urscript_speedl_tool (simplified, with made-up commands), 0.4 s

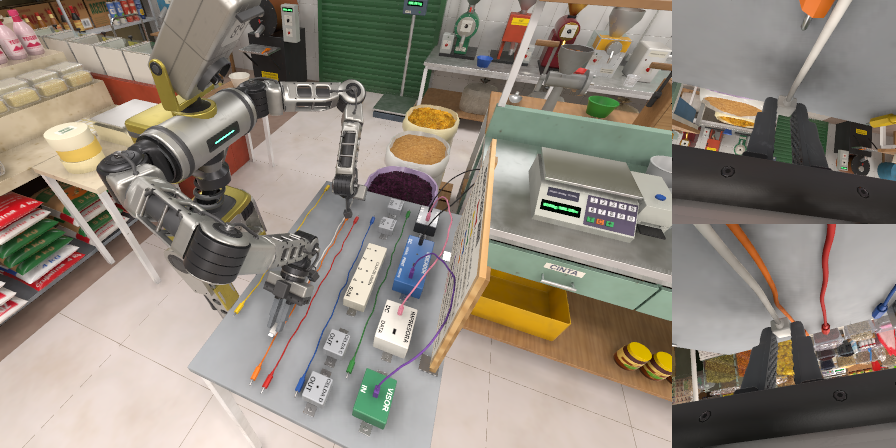R -138 712 388, -32 68 -66, 88 -3 -46, 15. L 80 714 915, 23 70 68, -95 0 32, 15. Base. Camera 747, 1 69 73, 100 -1 0

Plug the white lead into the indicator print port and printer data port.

right: speedl(in_tool([-0.103, 0.098, -0.119, 0.46, 0.11, 0.63]), a=5)
right: rq_move(255)
left: speedl(in_tool([-0.072, -0.092, -0.152, -0.43, 0.11, -0.71]), a=5)
left: rq_move(255)
set_base([0.000, 0.000, 0.000])
